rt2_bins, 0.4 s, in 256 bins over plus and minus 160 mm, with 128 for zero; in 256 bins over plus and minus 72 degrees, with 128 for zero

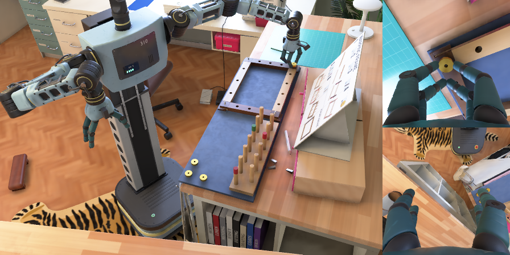R 401 -299 1218, 0 0 -100, 0 100 0, 112, tips 19 -66 131, 19 66 131, -19 66 131, -19 -66 131. L 329 693 971, 1 1 -100, 9 -100 -1, 22, tips 19 19 130, 19 -20 131, -19 -6 127, -19 8 127. Base. Camera 1314 -574 2049, -61 40 -69, 62 78 -9

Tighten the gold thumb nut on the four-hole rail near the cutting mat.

0 128 128 128 128 128 128 0 128 128 128 128 128 128 128 128 128 128 128 128 130 134 129 128 128 83 207 128 136 130 129 115 132 128 125 129 128 131 129 128 128 128
